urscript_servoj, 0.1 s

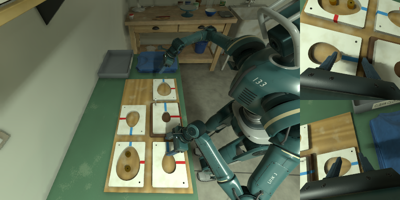R joints 64 75 -62 118 -114 73 43, 482 -339 134, 49 1 -87, 1 -100 -1, 52. L joints 33 40 -45 124 -150 95 54, 455 179 46, 49 0 -87, 0 -100 1, 76. Torso joints 430. Base. Camera 516 463 749, 4 -64 -76, -100 -2 -4
servoj([1.1151, 1.3061, -1.0887, 2.0594, -1.9934, 1.2705, 0.7542]) # right
rq_move(134) # right
servoj([0.5783, 0.6949, -0.7768, 2.1675, -2.6143, 1.6638, 0.9484]) # left
rq_move(79) # left
set_torso([0.430])
set_base([0.000, 0.000, 0.0000])

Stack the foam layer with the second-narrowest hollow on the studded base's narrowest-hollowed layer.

servoj([0.5555, 0.6978, -0.7890, 2.1527, -2.6378, 1.6305, 0.9488]) # left
